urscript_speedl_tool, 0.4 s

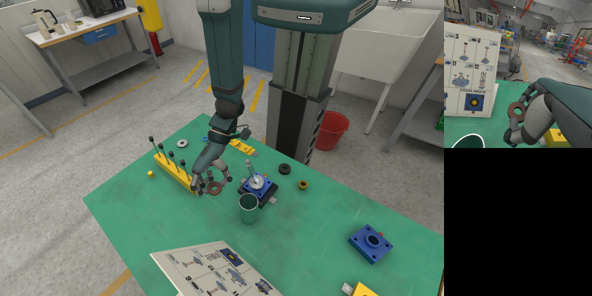R -74 503 317, 19 88 -44, -91 -1 -41, 22, tips 17 21 107, 17 72 108, 6 45 66. Base. Camera 645, -8 72 69, 99 11 0

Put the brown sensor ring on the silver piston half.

speedl(in_tool([0.066, -0.163, -0.153, 0.07, -0.03, -0.14]), a=5)
rq_move(237)
set_thumb([0.000, 0.000, 0.000])
set_index([0.000, 0.000, 0.000])
set_middle([0.000, 0.001, -0.005])
set_base([0.000, 0.000, 0.000])
